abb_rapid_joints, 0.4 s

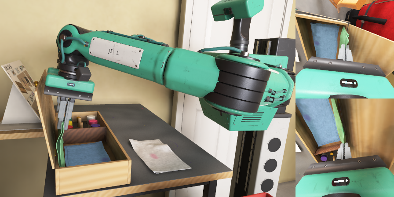R joints 106 -11 -107 41 109 -81 131, 741 122 159, 17 3 -99, 97 16 17, 2. L joints 97 42 -86 82 86 -92 -42, 713 291 159, 17 2 -98, 97 15 17, 2. Torso joints 557. Base. Camera 632 881 351, -22 -96 -20, -98 21 6
T_ROB_R: MoveAbsJ [105.8,-10.8,-107.3,41.4,108.8,-81.1,131.1], vmax, fine, tool0;
T_ROB_R: g_MoveTo 2.1;
T_ROB_L: MoveAbsJ [96.8,42.0,-85.7,81.5,86.1,-92.5,-41.8], vmax, fine, tool0;
T_ROB_L: g_MoveTo 2.3;
Set_torso [557.2];
Set_base [0.0,0.0,0.0];

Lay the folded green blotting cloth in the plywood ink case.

T_ROB_R: MoveAbsJ [105.6,-9.0,-108.0,47.0,108.2,-79.6,134.5], vmax, fine, tool0;
T_ROB_R: g_MoveTo 0.0;
T_ROB_L: MoveAbsJ [95.4,43.5,-85.9,85.1,85.5,-91.8,-39.5], vmax, fine, tool0;
T_ROB_L: g_MoveTo 1.6;
